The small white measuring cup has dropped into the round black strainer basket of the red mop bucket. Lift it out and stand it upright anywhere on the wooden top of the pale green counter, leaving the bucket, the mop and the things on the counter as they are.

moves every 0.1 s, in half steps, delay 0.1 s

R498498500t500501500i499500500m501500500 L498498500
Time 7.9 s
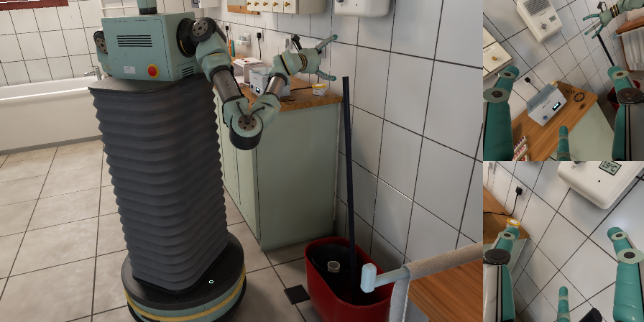C524 R572556597567507574575495434142t500418647i571541647m429541647e498588503 L446559688597507477477503403142t500582647i571459647m429459647e355604665

R500508500498500502500t500509500i492496500m508496500
R503526503495500503500t500512500i490494500m510494500
R507550506492500506500t500511500i491494500m509494500
R510574508490502510500t500508499i491495499m509495499
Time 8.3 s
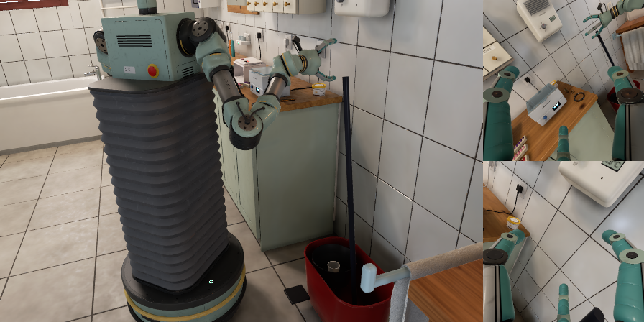C524 R573559597567509574575495434128t500428647i562536647m438536647e498588503 L446559688597507477477503403142t500582647i571459647m429459647e355604665

R512598509485502511500t500506500i491495500m509495500
R515618507482504514500t500505500i491495500m509495500
R516630504478504517500t500506500i490494500m510494500
R516634502477506519500t500507500i490494500m510494500
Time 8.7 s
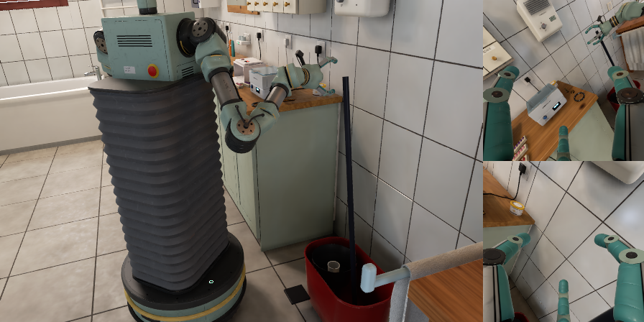C524 R575576598567519572574495433107t500436647i552530647m448530647e496591506 L446559688597507477477503403142t500582647i571459647m429459647e355604665

R515636495475508519500t500508500i490494500m510494500
R514638491475510521500t500508500i496498500m504498500
R511636486473510521500t500508500i496498500m504498500
R510636482475510521500t500508500
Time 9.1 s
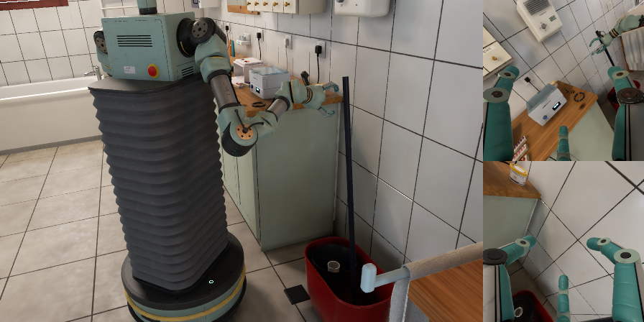C524 R578599598567536565572493430087t500445647i543525647m457525647e493596509 L446559688597507477477503403142t500582647i571459647m429459647e355604665

R509636477475510521500t500501500i494496499m506496499
R508636475475510519500t500514498i478487495m522487495
R506636473475510519500t500504499i495497499m505497499
R504636472475510521500t500502500i505503501m495503501e500520527
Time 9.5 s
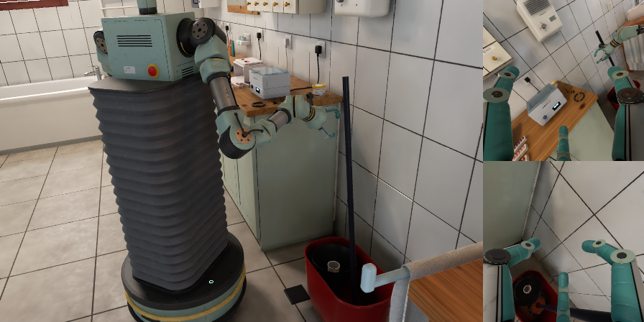C524 R580623594565552555568491428061t500455646i531518645m469518645e491599513 L446559688597507477477503403142t500582647i571459647m429459647e355604665

R507636471475510521500e506518530
R507634469473510521500e511520533
R507634469473512521500e512524540
R507634467473512521500e516524547 L498498498
